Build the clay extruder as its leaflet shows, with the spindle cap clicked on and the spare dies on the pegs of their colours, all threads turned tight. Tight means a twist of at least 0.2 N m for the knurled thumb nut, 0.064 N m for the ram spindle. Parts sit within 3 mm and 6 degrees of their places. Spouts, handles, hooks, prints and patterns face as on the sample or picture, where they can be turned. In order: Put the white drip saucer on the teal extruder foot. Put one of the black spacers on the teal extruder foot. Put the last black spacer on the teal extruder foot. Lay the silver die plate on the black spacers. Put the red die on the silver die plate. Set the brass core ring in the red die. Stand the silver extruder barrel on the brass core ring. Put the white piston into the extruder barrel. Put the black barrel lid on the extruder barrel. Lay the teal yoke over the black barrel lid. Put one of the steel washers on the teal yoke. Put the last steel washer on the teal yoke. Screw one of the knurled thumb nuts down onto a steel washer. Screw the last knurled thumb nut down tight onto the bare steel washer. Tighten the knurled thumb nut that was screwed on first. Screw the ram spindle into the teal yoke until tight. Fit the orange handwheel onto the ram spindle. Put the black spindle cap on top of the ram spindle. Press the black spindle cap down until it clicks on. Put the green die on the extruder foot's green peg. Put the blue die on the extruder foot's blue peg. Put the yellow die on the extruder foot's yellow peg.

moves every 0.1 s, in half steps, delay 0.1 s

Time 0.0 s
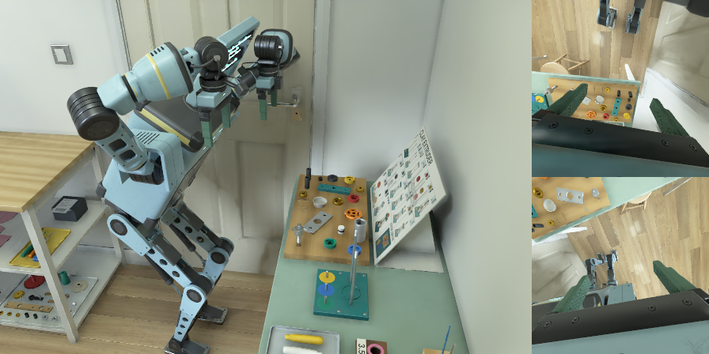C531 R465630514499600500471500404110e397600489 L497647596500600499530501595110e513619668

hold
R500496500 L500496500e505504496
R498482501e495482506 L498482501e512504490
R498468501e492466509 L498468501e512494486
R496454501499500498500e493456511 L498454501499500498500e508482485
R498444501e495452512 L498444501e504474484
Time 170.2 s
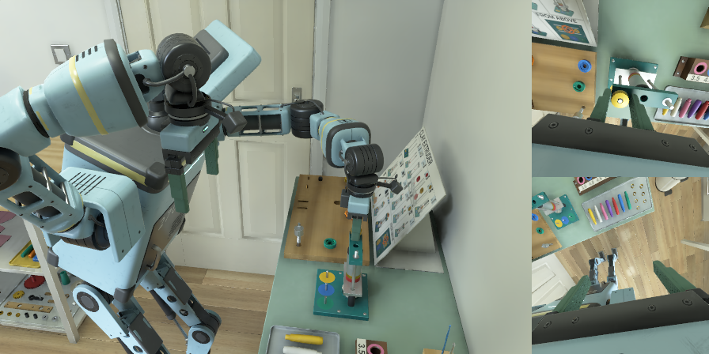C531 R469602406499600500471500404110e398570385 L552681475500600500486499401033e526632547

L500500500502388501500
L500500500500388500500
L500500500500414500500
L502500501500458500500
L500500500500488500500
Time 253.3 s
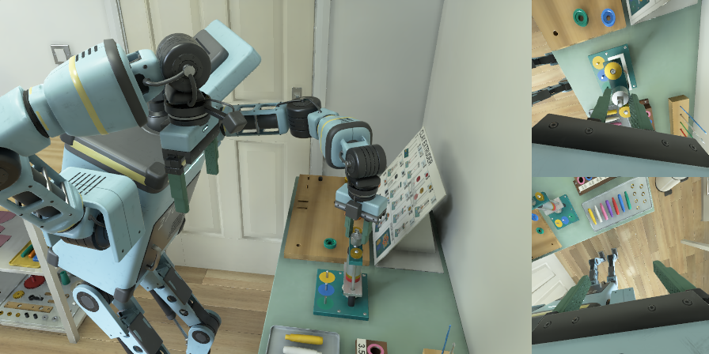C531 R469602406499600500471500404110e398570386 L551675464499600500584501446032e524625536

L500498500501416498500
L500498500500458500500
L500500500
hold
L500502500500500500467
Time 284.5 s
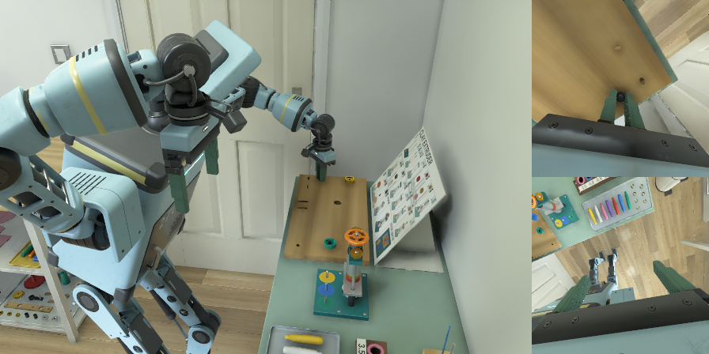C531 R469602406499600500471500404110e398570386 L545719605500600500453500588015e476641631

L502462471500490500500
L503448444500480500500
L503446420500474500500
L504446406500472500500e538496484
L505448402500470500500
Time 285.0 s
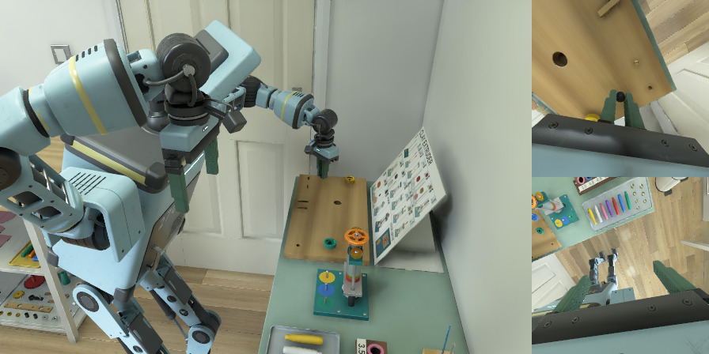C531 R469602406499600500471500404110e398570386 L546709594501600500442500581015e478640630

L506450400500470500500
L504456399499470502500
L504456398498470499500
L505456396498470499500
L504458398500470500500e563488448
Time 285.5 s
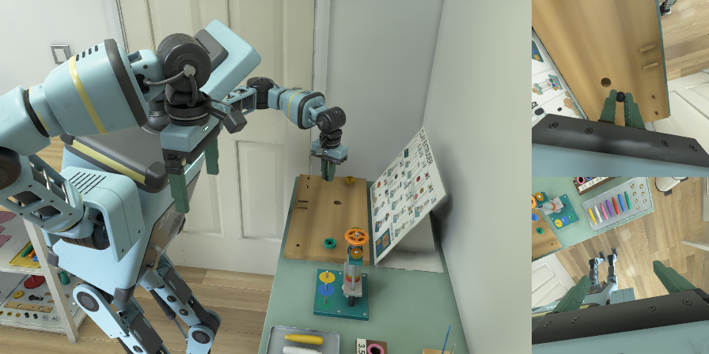C531 R469602406499600500471500404110e398570385 L547696567501600500422500562015e492640622

L504460398500470500500
L505462396500470500500
L505464396499470502500
L505462396500470500500
L505464396498470499500e554480419
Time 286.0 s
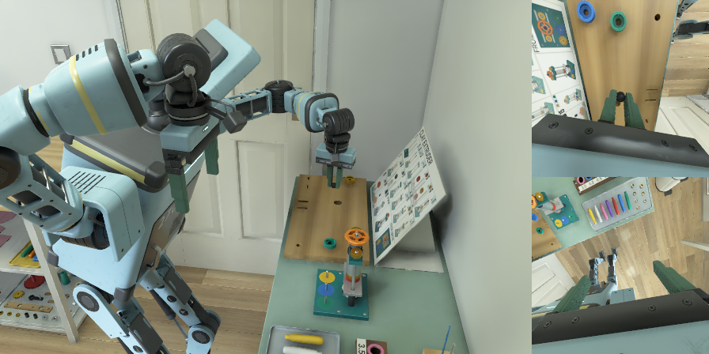C531 R469602406499600500471500404110e398569385 L548685539500600501408500539015e509637605

L506466394498470499500
L504466393500470500500
L504466393500470500500
L504470393500472500500
L506472394498472499500
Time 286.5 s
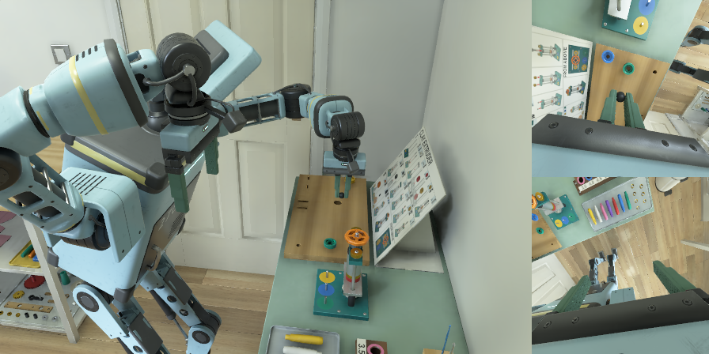C531 R469602406499600500471500404110e398570386 L549676511500600501401500512015e522632582

L506474392499470497500
L506476392501470498500
L505478391500470500500
L504484393498472499500e496478392
L503492401498474499500
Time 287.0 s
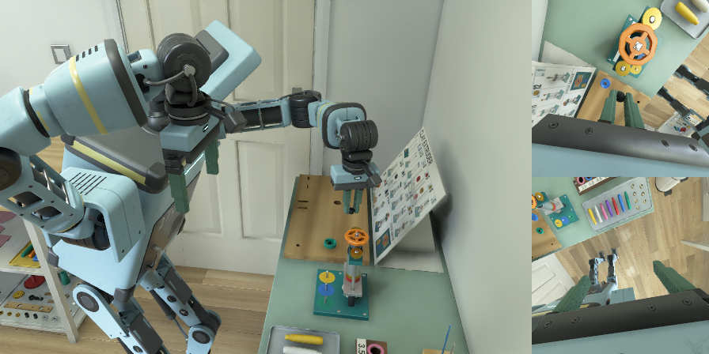C531 R469602406499600500471500404110e398570386 L550669482499600501401499484015e526628554

L503498425499480497500
L503506455500488500500
L503502480500494500500
hold
L500500500
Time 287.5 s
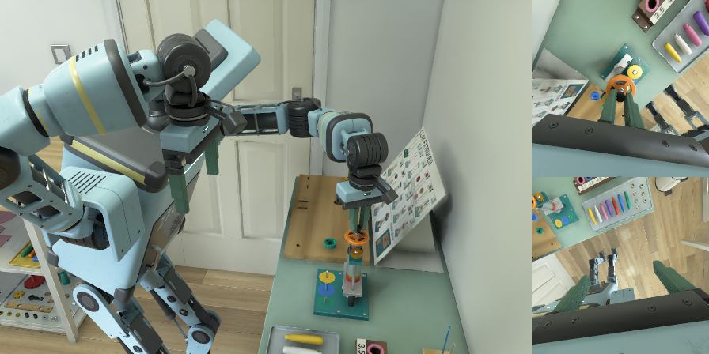C531 R469602406499600500471500404110e398569385 L551668465499600501405499469015e523626536

hold
hold
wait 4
L500504500
L500510500
L500512500
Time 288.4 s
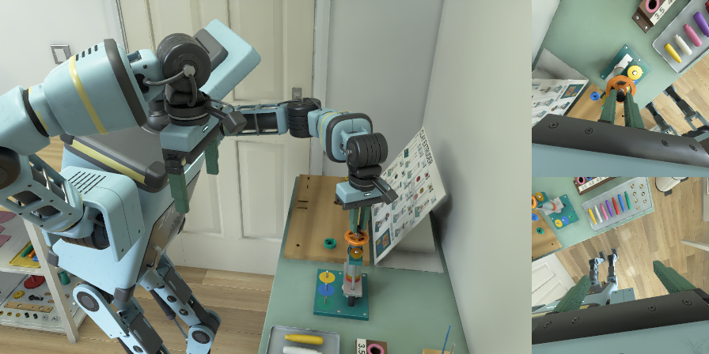C531 R469602406499600500471500404110e398569385 L551669465499600500405499469015e523626536

L500510500
L500512500
L500514500
L500512500
hold
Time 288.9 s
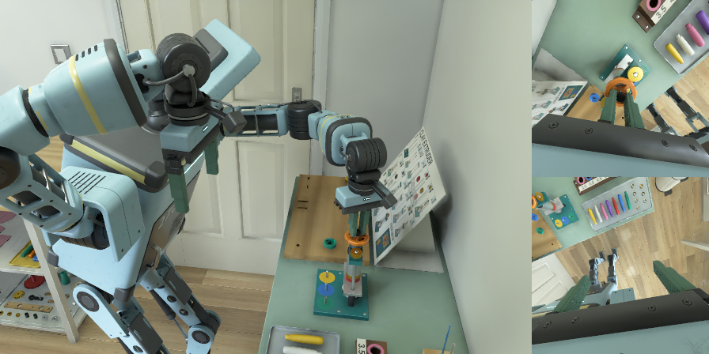C531 R469602406499600500471500404110e398569385 L551672464499600500405499469015e524627536

hold
L500504500500500500510
L500504500500500500508
hold
hold
hold
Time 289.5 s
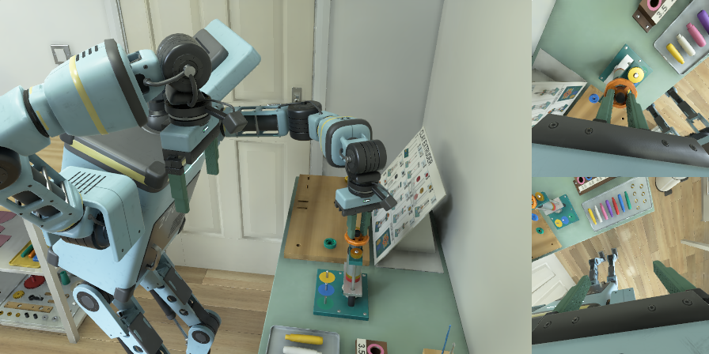C531 R469602406499600500471500404110e398569385 L551673464499600500405500469023e524628536

hold
L500490500
L500482500
L500480500
L500484500
hold
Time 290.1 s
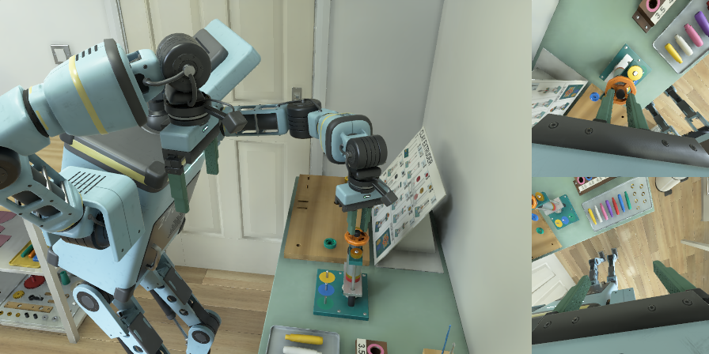C531 R469602406499600500471500404110e398569385 L551669465499600500405500469023e523626536

hold
L500500500500500500477
hold
hold
hold
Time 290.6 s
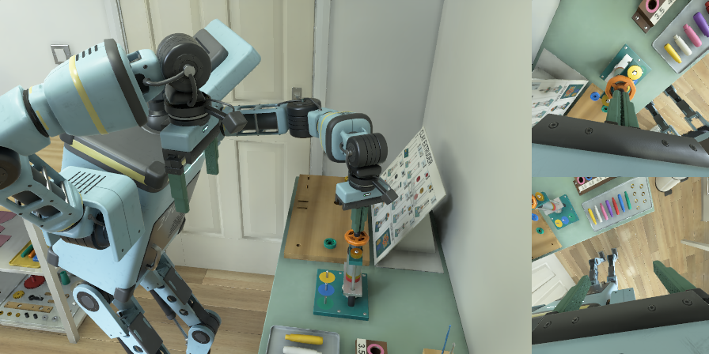C531 R469602406499600500471500404110e398569385 L551669464499600500405499469000e523626536

hold
L500504500
L500510500
L500514500
L500516500
L502522501
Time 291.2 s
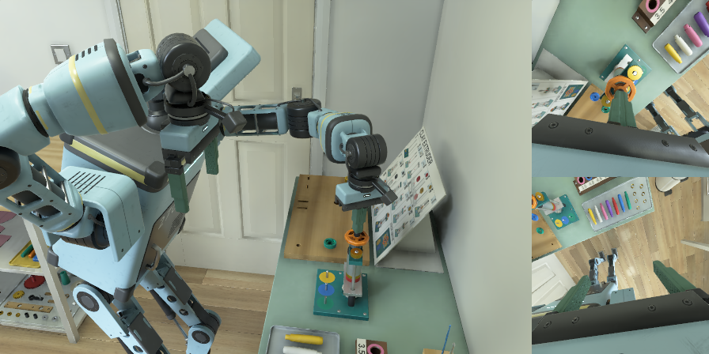C531 R469602406499600500471500404110e398569385 L550669464500600500405500469000e523626536

L502526501
L502530501
L502534501
hold
hold
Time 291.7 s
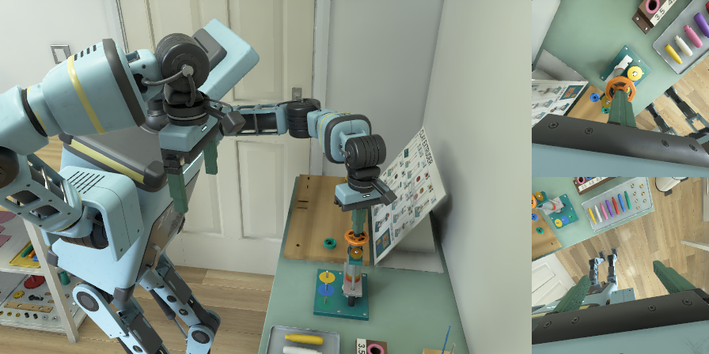C531 R468602406499600500471500404110e398569385 L550670464500600499405500469000e524626536

hold
L502522501
L500512500
L500502500
L500494500500500500523
L500492500
hold
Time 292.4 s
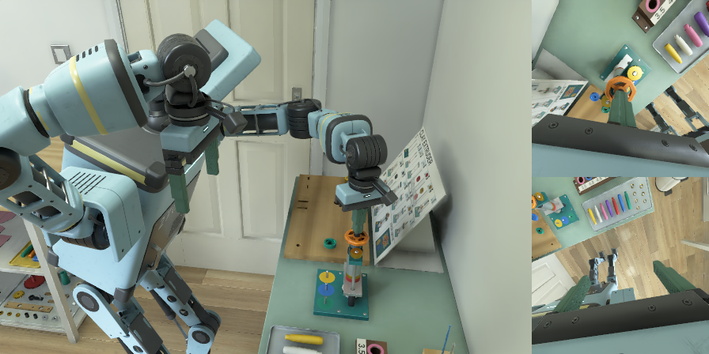C531 R469602406499600500471500404110e398570385 L551669464500600500405500469000e523626536

hold
L502502501
L502508501
L500516500
L500518500
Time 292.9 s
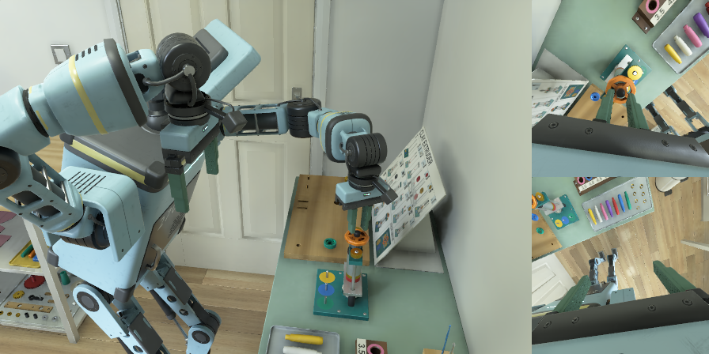C531 R469602406499600500471500404110e398569385 L551669464500600500405500469023e523626536

L500516500
L500510500
hold
hold
L500500500500500500477
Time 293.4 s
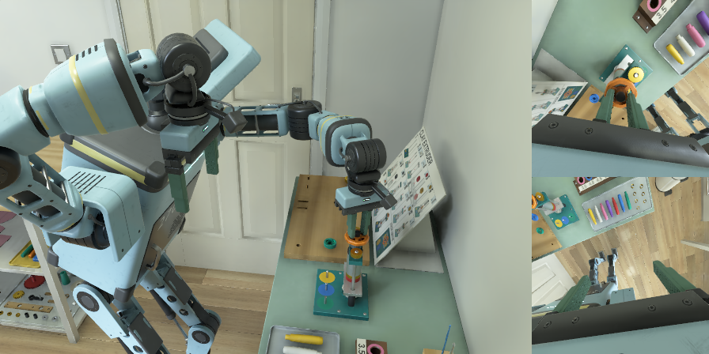C531 R469602406499600500471500404110e398569385 L551672464500600500405500469023e524628536

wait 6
L500498500
hold
hold
L500498500500500500510
L500498500500500500508
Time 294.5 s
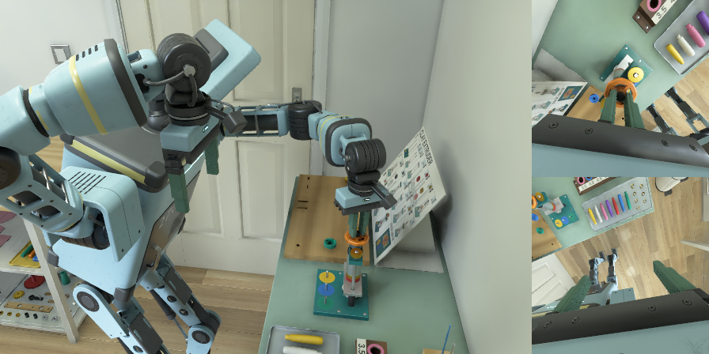C531 R469602406499600500471500404110e398569385 L551672464500600500405500469014e524628536

hold
L500502500
hold
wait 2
L499480502
L499464508496500499500
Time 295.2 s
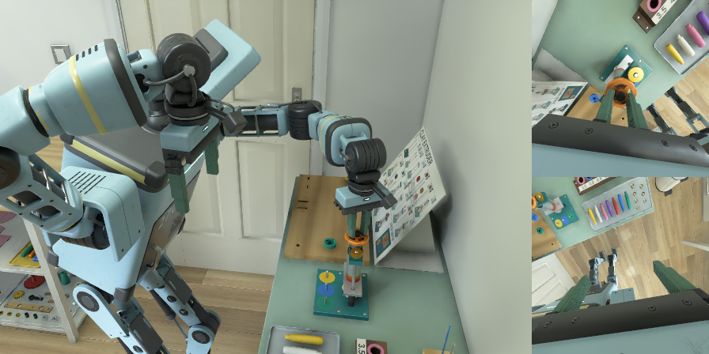C531 R469602406499600500471500404110e398569385 L551672464500600500405500469022e524627536

L494472528489498496500
L490498554483494494500
L487528572477494492500
L487550578471494492526
L485566578472492490500
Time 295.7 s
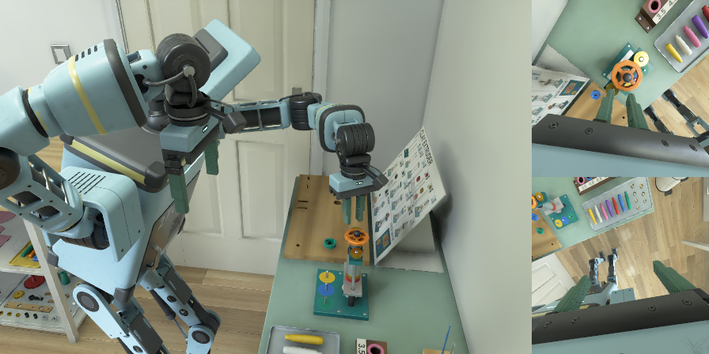C531 R469602406499600500471500404110e398569385 L549669474505599488406501466022e526628554

L484572575472492490500
L485576571472492490500
L489578568471492487500
L488578564471494487500
L489580562472494488500
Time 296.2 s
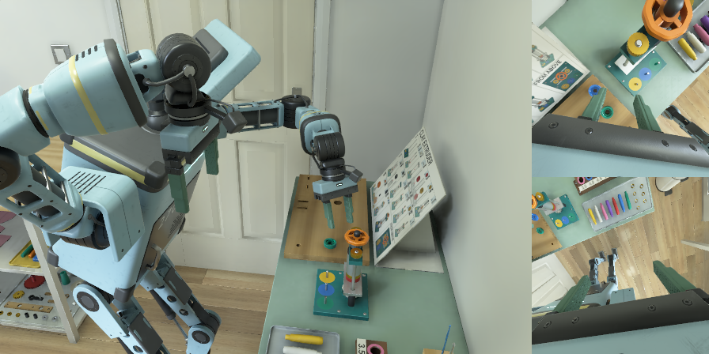C531 R469602406499600500471500404110e398569385 L546688494517591463409500459048e518644589

L491582556474492489500e436536585
L492578548477492488500e442528569
L494560530482496490500e459522545
L497540516487498493500e475516523
L501518504
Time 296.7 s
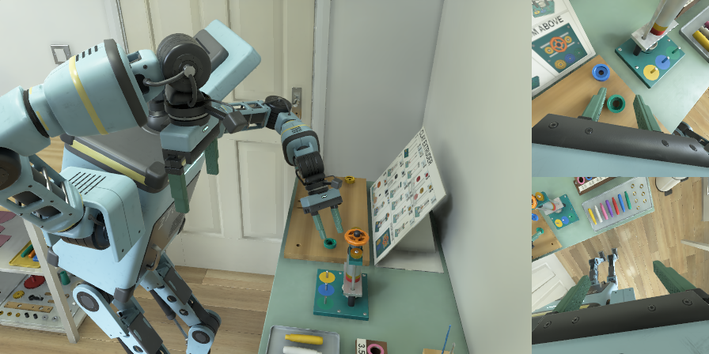C531 R469602406499600500471500404110e398570385 L544707507528580446412500453048e503653610

hold
hold
hold
hold
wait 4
L500516500
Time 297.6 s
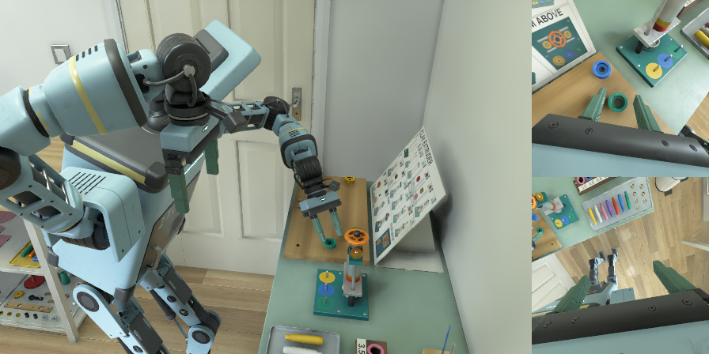C531 R469602406499600500471500404110e398570385 L543711508530577444412500453048e502654611

L500530500
L499530502
L502518501
L500510500
hold
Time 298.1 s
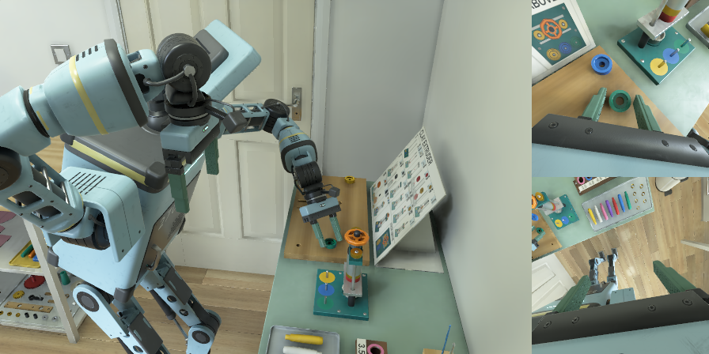C531 R469602406499600500471500404110e398570385 L544716508530577444412500453048e502657610

hold
L500500500500500500460
L500500500500500500460
L500500500500500500460
L500500500500500500490
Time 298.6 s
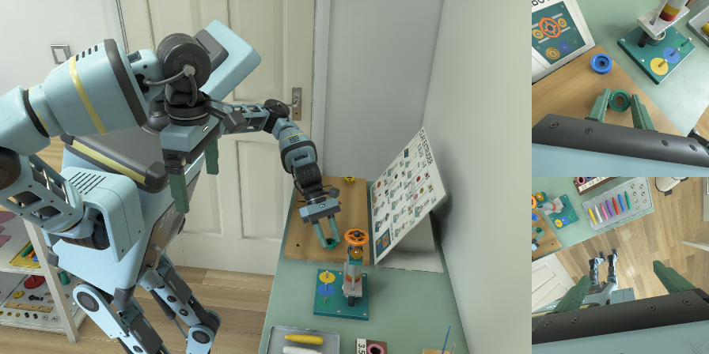C531 R469602406499600500471500404110e398570385 L544717508530577444412500453037e502657610

L500500500500500500490
L500500500500500500490
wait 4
L498488489
L495476473
L492470446500498500500
L488472421e541512444
L484476407500498500500e547516427
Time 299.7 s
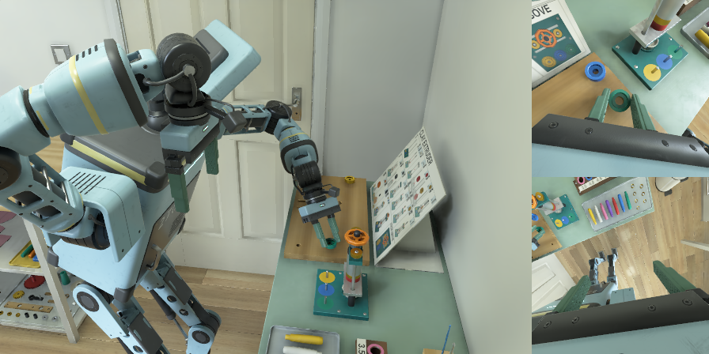C531 R469602406499600500471500404110e398570385 L543713502530577444412500452037e505658607

L485480405500498500500e545518421
L483486405500498500500e543522415
L483490405500498500500e538520410
L483494403500496500500e531520407
L485496405e525518405
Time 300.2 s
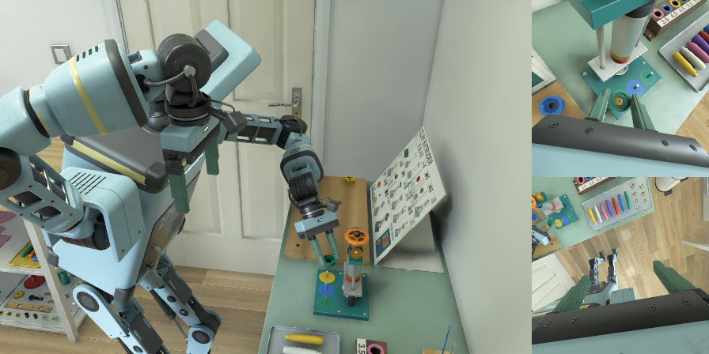C531 R469603406499600500471500404110e398570385 L538708477531577444413500451037e516663585

L485504412e517518410
L486512421500498500500e509518420
L490512444
L492512468
L498506487
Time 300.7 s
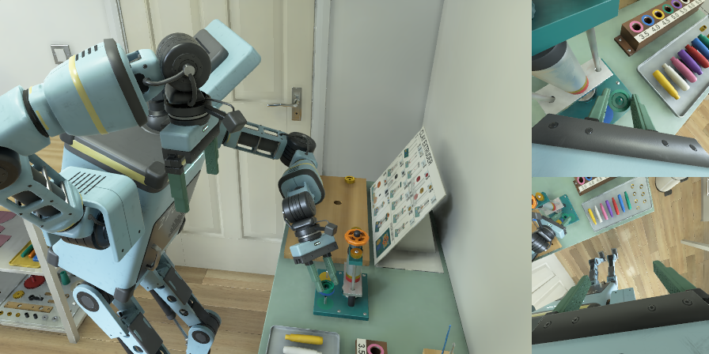C531 R469602406499600500471500404110e398569386 L534709455532577445414500449037e520667563

L499502497
hold
hold
L500500500
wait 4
L500504500
L500510500
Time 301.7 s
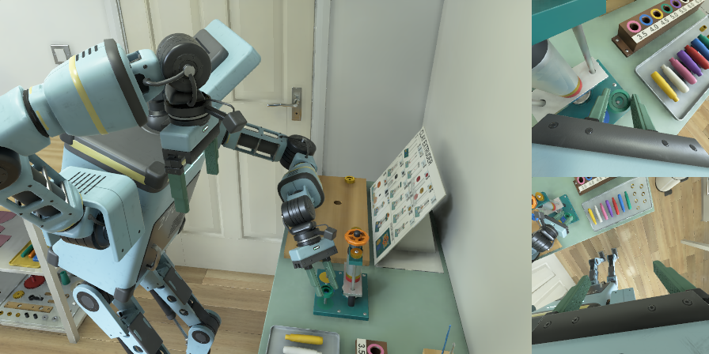C531 R469602406499600500471500404110e398569385 L534710454532577445414500449037e520668561

L500512500
L500510500
L500514500
L500520500
L500522500
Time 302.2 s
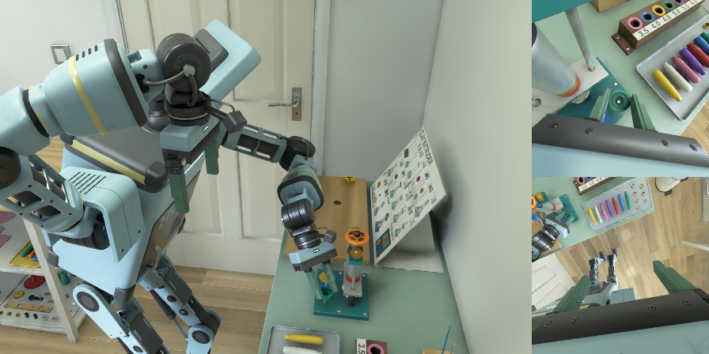C531 R469602406499600500471500404110e398569385 L534712454532577445414499449037e520669561

L500520500
L500520500
L500520500
hold
hold
